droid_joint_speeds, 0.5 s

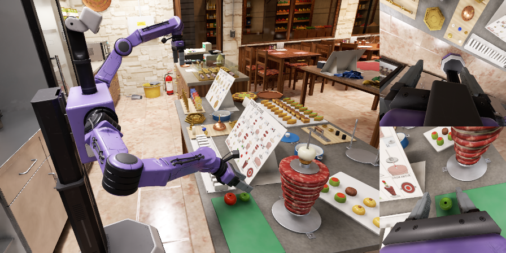R joints 125 90 33 117 15 50 61, 542 -454 92, 74 -20 -64, -26 -97 0, 62. L joints 146 11 7 45 32 -127 42, 577 318 457, 0 0 -100, 0 -100 0, 94. Torso joints 697. Base. Camera 85 -1065 693, 33 85 -42, 92 -39 -6

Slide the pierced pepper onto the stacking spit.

[-0.04, -0.06, -0.04, -0.03, -0.07, -0.05, 0.14, 0.34, 0.00, 0.00, 0.00, 0.00, 0.00, 0.00, 0.00, 0.00, 0.000, 0.000, 0.000, 0.000]
